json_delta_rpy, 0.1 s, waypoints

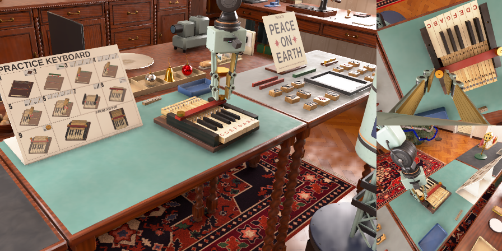R 476 -498 100, 0 0 -100, 91 -42 0, 34. Base. Camera 1451 386 624, -60 -66 -45, -75 66 3

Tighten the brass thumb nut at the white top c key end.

{"arm": {"position": {"x": 0.1, "y": -0.4, "z": -0.3}, "rotation": {"roll": -0.3, "pitch": -0.1, "yaw": 38.4}}}
